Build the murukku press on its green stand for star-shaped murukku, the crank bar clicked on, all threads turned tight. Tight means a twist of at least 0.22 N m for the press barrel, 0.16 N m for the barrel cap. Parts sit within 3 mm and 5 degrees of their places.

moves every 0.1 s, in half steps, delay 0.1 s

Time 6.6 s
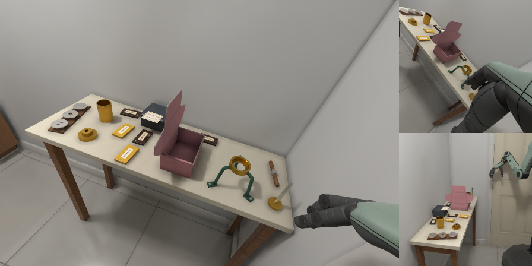C538 R555563267500600500493500600115t519487648i527625649m505626650r484626645e489549224

hold
B503500501
B511500503
B521500506
B531500509
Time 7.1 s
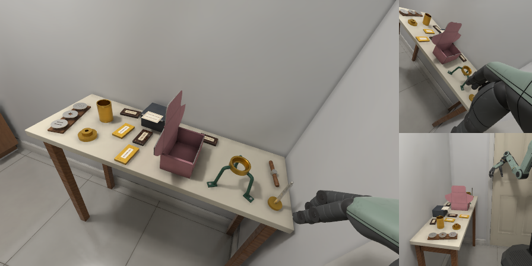C538 R555563269500600501493499600115t519487648i527625649m505626650r484626645e489549226

B540500512
B547501514
B552501516
B555501515
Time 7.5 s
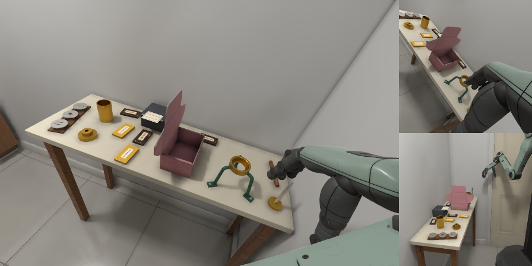C538 R550563293500600500489500599115t519487648i527625649m505626650r484626645e486549244

B557501515
B556501516
B554501515
B550501514
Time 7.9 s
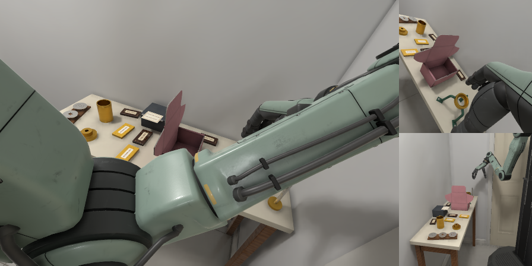C538 R543563324500600500484500599115t519487648i527625649m505626650r484626645e481549271

B544501512
B535500509
B526500506
B517500506
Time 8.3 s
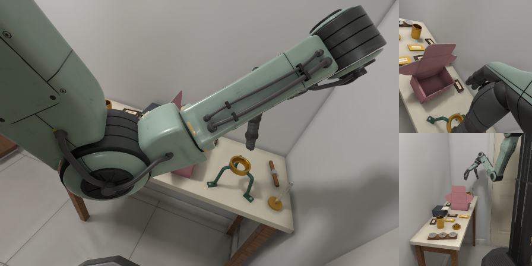C538 R537563345500600500481500598115t519487648i527625649m505626650r484626645e477549292

hold
hold
hold
hold
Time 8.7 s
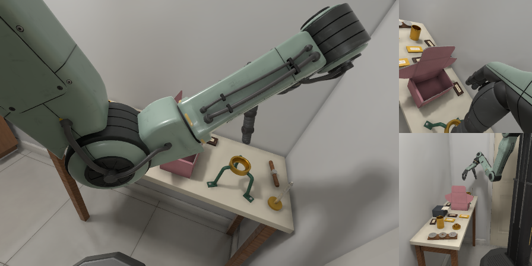C538 R536563348500600500480500598115t519487648i527625649m505626650r484626645e476549297

hold
hold
hold
Ri501500500r500490501
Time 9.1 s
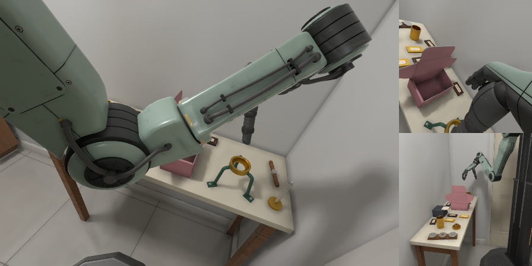C538 R535563348500600500480500598115t519487648i527625649m505626650r484626645e476549297

Ri502500500m502500500r500456495
Ri503500500r502427464
Rm503500500r503437441
Rr503468446
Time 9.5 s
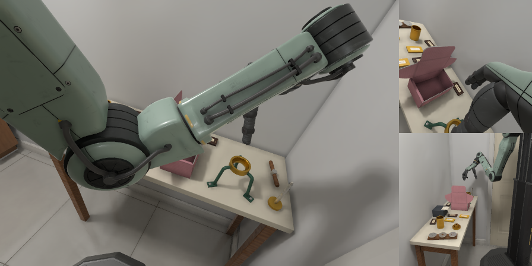C538 R536563348500600500480500598115t519487648i530625649m507626650r484564626e476549297

Rm501500500
Rr500498491
Rr500501494
R495502502t500503501i500494501m500497500
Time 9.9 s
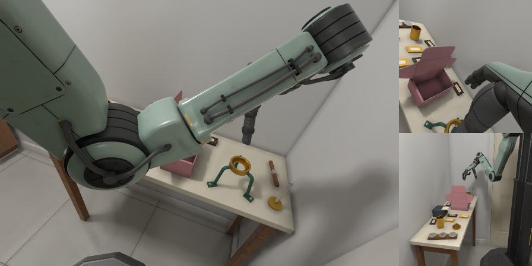C538 R536563348500600500480500598115t519487647i530625649m508626650r487547584e476549297

R485504507t500507501i500491501m500493500
R469506514t500510501i500489500m500490500r500500499
R447508524t500511500i500489500m500489500
R426504536t500510500i500490500m500489500
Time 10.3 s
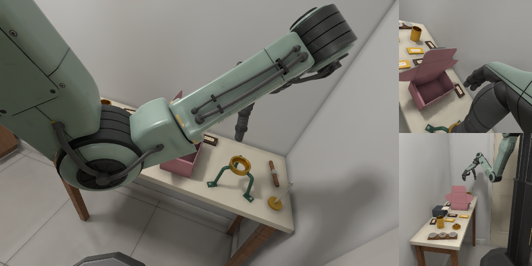C538 R531564351500600500480500598101t520496649i530614650m508617650r487549580e473550297

R408496548502500499500t500510500i500490500m500489500
R394490557504496498500t500511500i500496500m500489500
R389486559504490498500t500505500i501496500m500495500
R389488559502486499500t500504500i501496500m500495500
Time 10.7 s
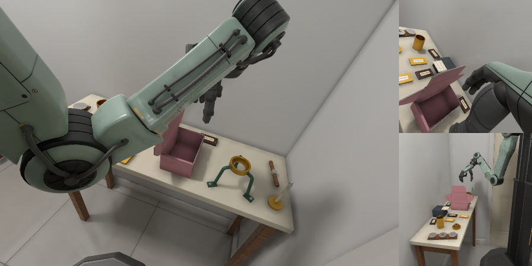C538 R509563362502600501478499597076t520508649i530604650m508604650r486548580e460554298

R387492560503480501500t500499500i501500500m500499500
R387500560503474501500t500512500i499495500m500493499r500500498
R386508558503472501500t500501500i500499500m500499500r500500501
R387514556502472504500t500502500m500499500r500500501
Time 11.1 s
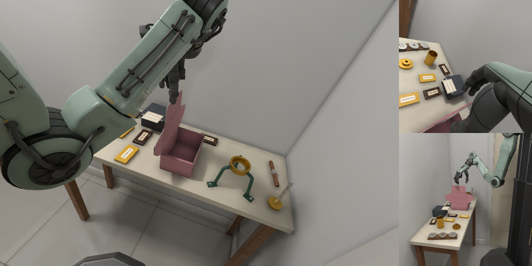C538 R484562375503600502462499593066t520514649i531600650m508599649r487548579e450556299

R387522556502472504500t500497500r500500501
R387528556503472501500
R386534554501472502500
R389540550502472504500
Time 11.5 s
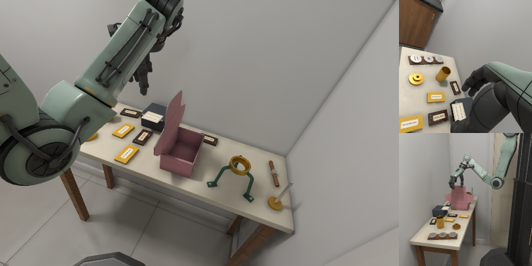C538 R458567387502600503443499582068t520513649i531600650m508599650r486548580e444557301

R391546550503470503500
R390550548503470501500
R392554547501472502500
R394558546501472502500
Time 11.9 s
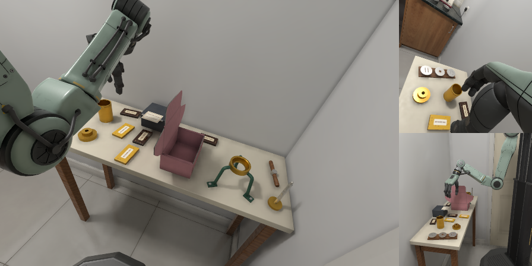C538 R434578398501600503427499568068t520512649i531600650m508599650r486548580e439557304

R395562543501472502500
R397566540501474502500
R399568539501476502500
R399572539499482503500
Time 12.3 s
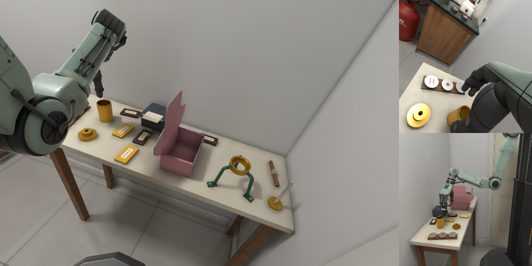C538 R410592407501600502414500551068t520512649i531600650m508599650r486548580e435555310

R400576536499488503500
R409574532500492500500
R420568527
R436560523501500502500
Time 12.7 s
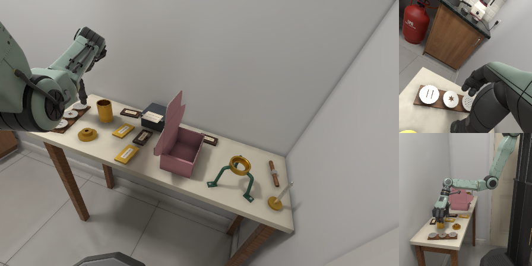C538 R389608415501600500410501544068t520512649i531600650m508599650r486548580e430552320

R454548514
R470534511
R481526506
R489518505
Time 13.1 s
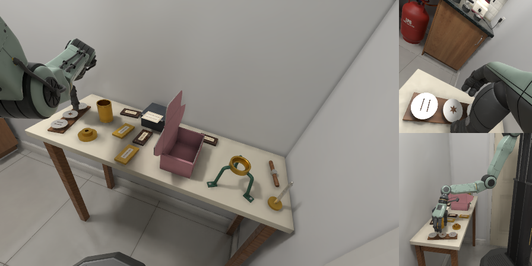C538 R379618417500600499410501544068t520512649i531600650m508599650r486548580e425550325

R496514502
R500508500
R500504500
hold
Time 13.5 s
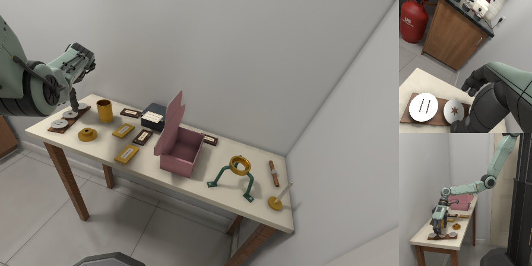C538 R378620418500600500410500544068t520512649i531600650m508599650r486548580e425549326

hold
R502508499
R503518501
R503528501
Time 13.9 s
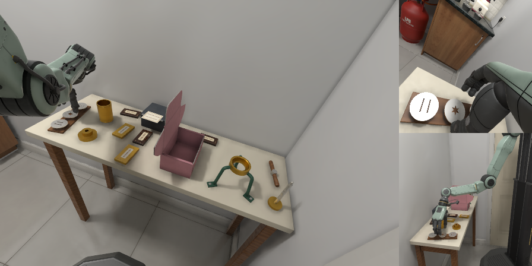C538 R379622418500600500410500544068t520512649i531600650m508599650r487548580e425549326

R503534501
R502532499
R500524500t500501500i500498500m500498500
R500516500t500505500i500495500m500495500
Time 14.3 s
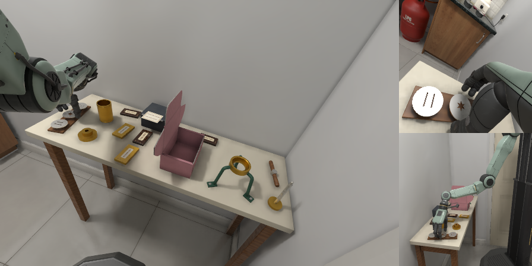C538 R379629418500600500410500544068t520512649i531600650m508599650r487548580e425548328

R500510500t500508500i500492500m500492500
Rt500510500i500494500m500495500
Rt500504500i500495500m500495500
Rt500503500i500495500m500496500
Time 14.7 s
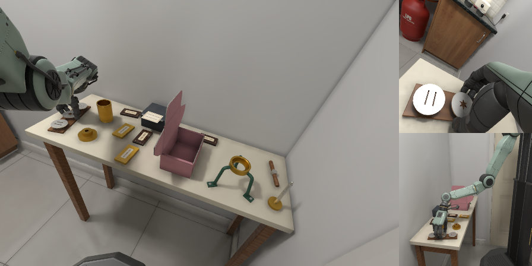C538 R379631418500600500410500544053t520520649i531593650m508593650r487548580e424548329

Rt500501500i499498500m500499500
Rt500506499i499498500m500499500r500500497
Rt501510498i499497499m500497499r500500496
Ri500496499
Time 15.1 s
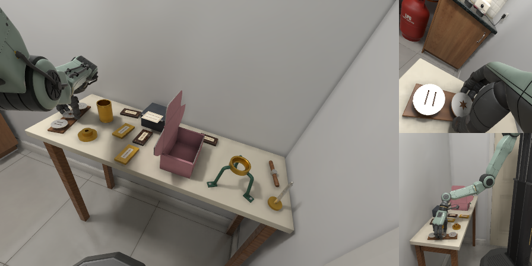C538 R379631418500600500410500544052t519521649i531592650m508591650r487548578e424548329

Rt501510499i500493499m500494499r500500496
hold
R500500500t500510499r500500497
Rr500501497
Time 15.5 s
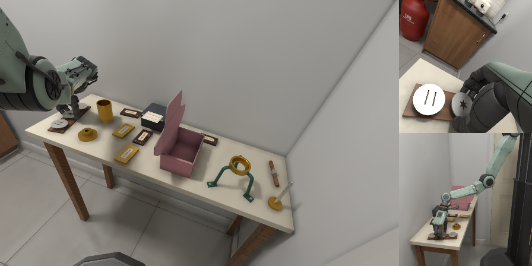C538 R379631418500600500410500544050t520521649i531591650m508590650r487549574e424548329

R500496500
R500492500r500501497
R500486500
R502480499r500501497
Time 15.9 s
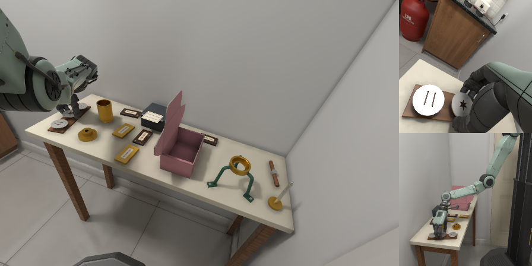C538 R379630418500600500410500544050t519521649i531591650m508590650r486550570e425548328

R507468497
R517458494500502500500
R535446491t501511499r500501499
R555436486500504500500
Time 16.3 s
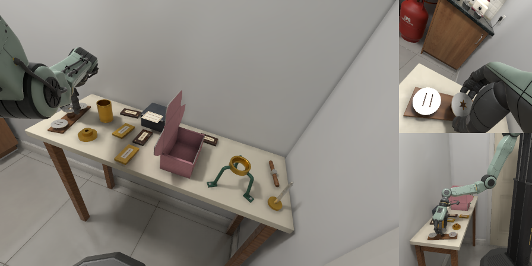C538 R382622417500600500410500545050t519521649i531591650m508590650r486551568e426550325

R576428483500506500500
R589424479497510499500
R599424475497514499500
R602428473497516499500
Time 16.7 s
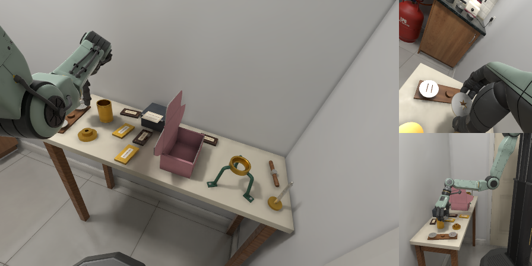C538 R399605413500600501414499550050t519521649i531591650m508590650r486551567e431553317

R605432474497518499500
R605432474497520499500
R608434473497522499500
R608436473499522498500
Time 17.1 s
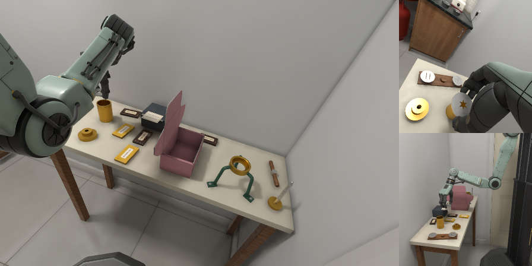C538 R422590407499600501422499562050t519521649i531591650m508590650r486551567e437555310

R608438471499522498500
R609438470497522499500
R611442469497520499500
R613446469497522499500
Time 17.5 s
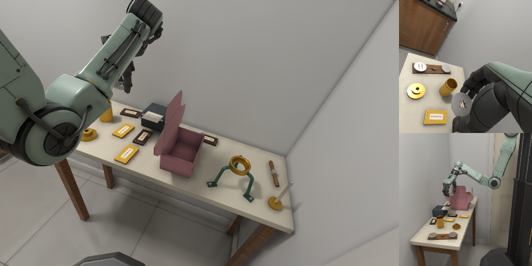C538 R447576400499600501433499575050t519521649i531591650m508590650r486551567e442555308

R615448468497522499500
R616452465497522499500
R619460462497522499500
R620468459499520498500
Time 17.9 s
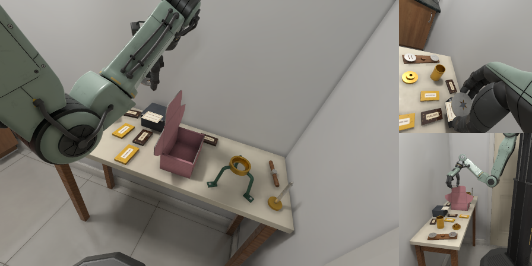C538 R472565392499600501447499585050t519521649i531591650m508590650r486551567e450554309

R620482454499520498500
R619494453497522499500
R618510451497522499500
R617522449499522498500
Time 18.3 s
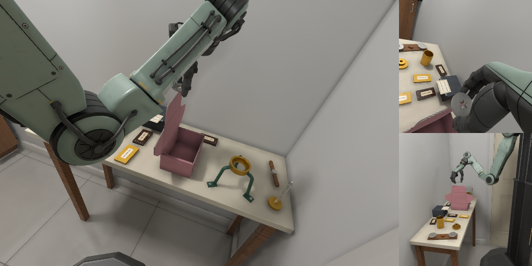C538 R498562382499600500461499592050t519521649i531591650m508590650r486551567e460552309

R614536446499522498500
R612546447499522498500
R606554448499522498500
R602560449498520496500t502511498
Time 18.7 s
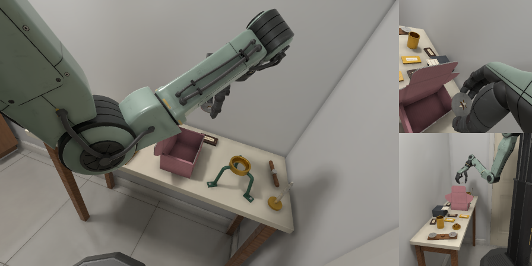C538 R523570370499600501477499597050t519521649i531591650m508590650r486551567e468551304

R600568450498518496500
R597572452499516498500
R587572459499512498500
R572570465501508497500
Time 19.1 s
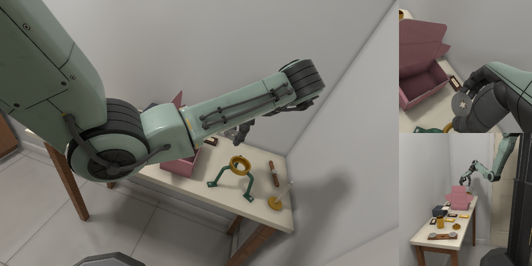C538 R544585359498600500490500600050t520521649i531591650m508590650r486551567e474549300

R552560474
R534550483
R520538491498502496500
R509528496
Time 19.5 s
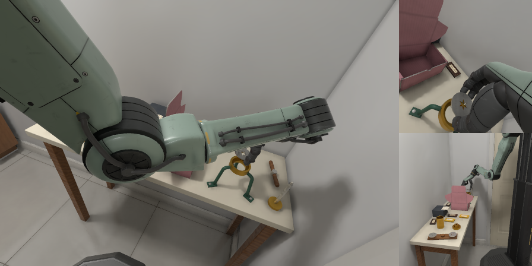C538 R555598354499600500493500600050t520521649i531591650m508590650r486551567e480546299

R504520498
R502514499
hold
hold
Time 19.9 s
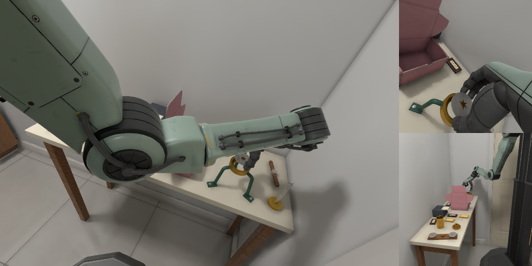C538 R556602354500600500493500600050t520521649i531591650m508590650r486551567e481546298

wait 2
R498506501
R498512501
R500512500
R500512500
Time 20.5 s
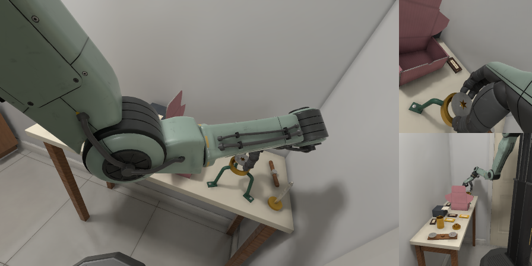C538 R555603354500600500493500600050t520521649i531591650m508590650r486551567e481546298

R500510500t500510499
R500508500t500508499i499496500m500496499
Rt500503500i500499500m500499500
Rt501500500i500501500m500501500
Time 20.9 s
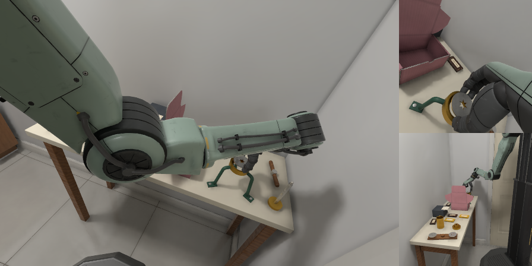C538 R556606354500600500493500600050t520521649i531591650m508590650r486551567e481546298

Rt500499500
Ri500501500m500501500
Rt500499500i500502500m500502500
Rt500498500i500504500m500504500
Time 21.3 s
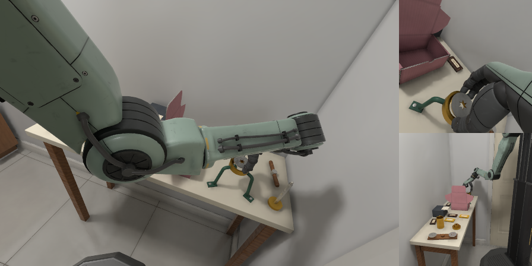C538 R556606354500600500493500600053t520519649i531591650m508591650r486551567e481546298

Rt500496500i500506500m500506500
Rt500497500m500506501
Ri500502500m500506501
hold
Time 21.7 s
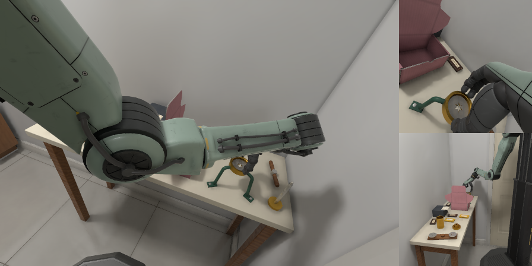C538 R556606354500600500493500600061t520516649i531597650m508594649r486551567e481546298

Ri500499500m500504501
Rm500500499r500498504
Rt499501500m500498500r500497507
Rr500498509
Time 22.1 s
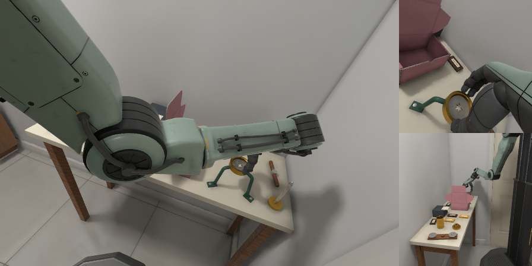C538 R555606354500600500493500600063t520515649i531596650m508599650r486551568e481546298

R499498498t499498500i499502500m500501500r500499507
R500488500t500496500i499504500m500504500r500500505
R498474501r500500503
R494452505
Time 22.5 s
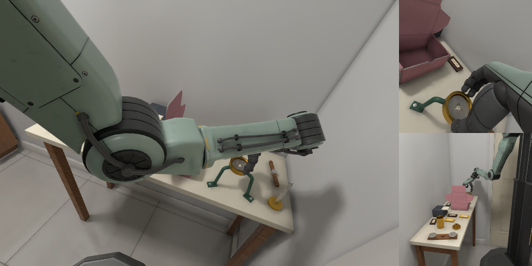C538 R555605354500600500493500600065t519514649i531598650m508599650r487548578e481546298

R484434509
R465418520t500499500
R445408534
R428408544501502502500
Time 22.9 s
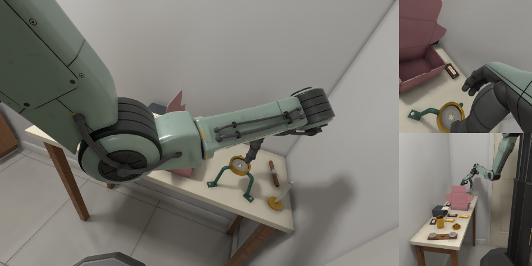C538 R551591357501600500493500600069t519512649i530600650m508601650r486548579e478547299

R414418548
R403430553499502503500
R397440553499504503500
R391450556
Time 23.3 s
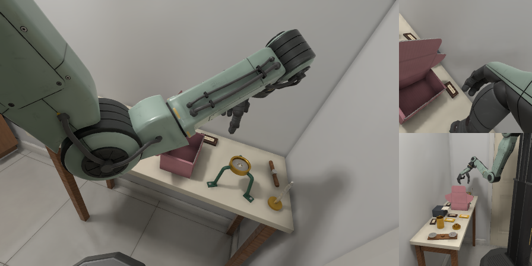C538 R533572367501600500495500600070t519512649i530600650m508601650r486549579e470550302

R387460556501502502500
R384472555501502502500
R383482553501502502500
R381496552501502502500
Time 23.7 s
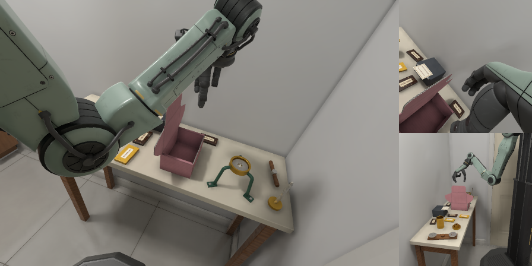C538 R508563379501600500497500600070t519512649i530600650m508601650r486549579e458553304

R380508550501502502500
R380518550501502502500
R382526549501502502500
R386538549
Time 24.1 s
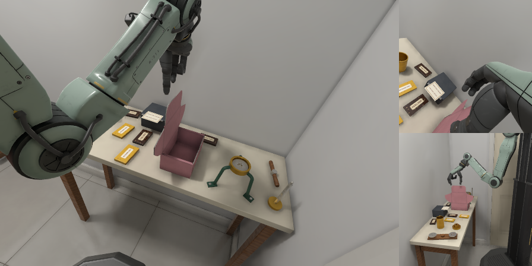C538 R481564391500600499500501600070t519512649i530600650m508601650r486549579e447556303

R388546549503502501500
R393554549
R395560550503502501500
R398564551
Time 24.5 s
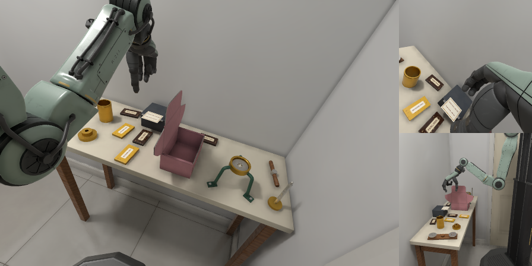C538 R459572400500600499501501600070t519512649i530600650m508601650r486549579e438557299

R400568550
R402572551
R407572551
R417570549
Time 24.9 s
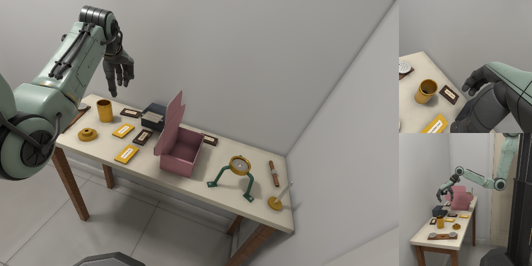C538 R434589413500600500502500600070t519512649i530600650m508601650r486549579e434557301

R429564543
R445552534
R461540526
R477530517
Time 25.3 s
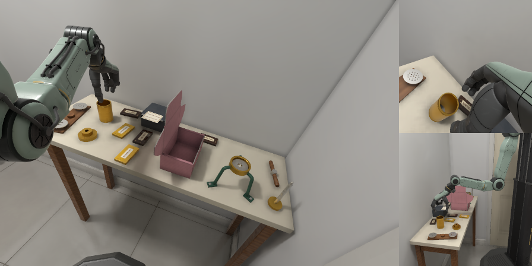C538 R417602422500600500502500600070t519512649i530600650m508601650r486549579e431556307

R487522510
R494516505
R499512503500500500500
hold
